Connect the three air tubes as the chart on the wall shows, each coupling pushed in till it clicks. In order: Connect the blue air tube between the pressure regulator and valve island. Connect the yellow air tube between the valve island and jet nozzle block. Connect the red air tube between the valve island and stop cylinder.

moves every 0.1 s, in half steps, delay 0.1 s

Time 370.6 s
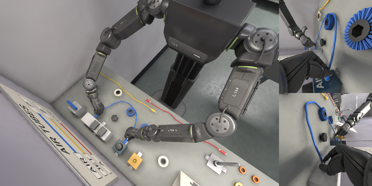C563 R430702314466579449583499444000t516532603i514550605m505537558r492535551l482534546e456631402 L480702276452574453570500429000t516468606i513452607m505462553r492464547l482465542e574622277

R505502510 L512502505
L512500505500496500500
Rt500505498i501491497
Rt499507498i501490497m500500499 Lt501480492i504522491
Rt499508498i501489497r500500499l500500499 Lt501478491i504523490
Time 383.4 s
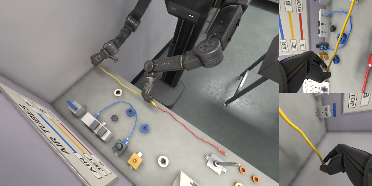C563 R419681402451573547431500428000t512530605i513548606m505537556r492535550l482534545e486651467 L515681328545573448575500566000t513469604i513451605m506463557r492465550l482466545e572603349

B505504500
B513509500
L503500497501500501500 B522516500
B531522500
B538528500
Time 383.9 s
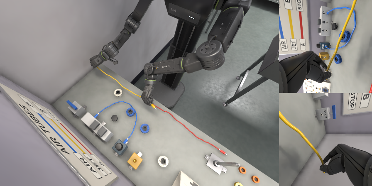C563 R419681395451573547431500428000t512530605i513548606m505537556r492535550l482534545e486650461 L514680321545573448575500566000t513469604i513451605m506463557r492465550l482466545e572603343

B544533500
B549536500
B552538500
B553538500
B552538500
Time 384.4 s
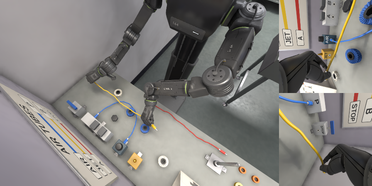C563 R418681363451573547431500428000t512530605i513548606m505537556r492535550l482534545e485650432 L514681289545573449575500566000t513469604i513451605m506463557r492465550l482466545e572603314

B549536500
B545534500
B540530500
B533524500
B525518500
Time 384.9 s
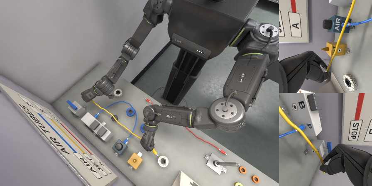C563 R417681333451573547431500428000t512530605i513548606m505537556r492535550l482534545e484651402 L513681259544574449575500566000t513469604i513451605m506463557r492465550l482466545e571603283

B516511500
B507505500
hold
hold
hold
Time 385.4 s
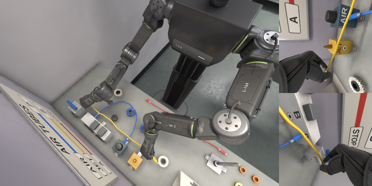C563 R417681327451573547431500428000t512530605i513548606m505537556r492535550l482534545e484651393 L513681253544573449575500566000t513469604i513451605m506463557r492465550l482466545e571603273

hold
hold
hold
hold
hold
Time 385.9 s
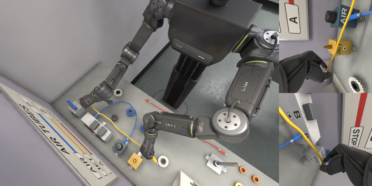C563 R417681327451573547431500428000t512530605i513548606m505537556r492535550l482534545e484650393 L513681253545573449575500566000t513469604i513451605m506463557r492465550l482466545e570603274

hold
hold
R511494500500490500500 L503496506500508500500
R520490499500480500500 L503492511500516500500
R530486500500468500500 L505486518500526500500
